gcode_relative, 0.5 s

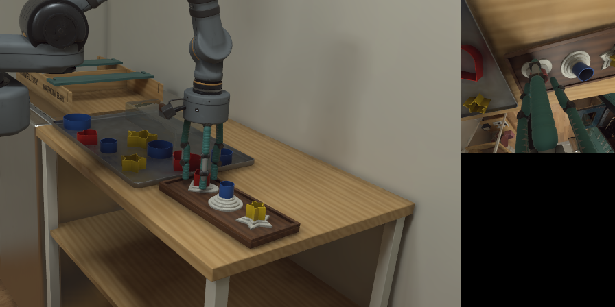R 522 -103 895, -1 0 -100, 54 -84 0, 59. Camera -185 -1093 1397, 59 74 -34, 80 -60 8

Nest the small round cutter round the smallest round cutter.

G91 G1 X-5.6 Y30.2 Z42.7
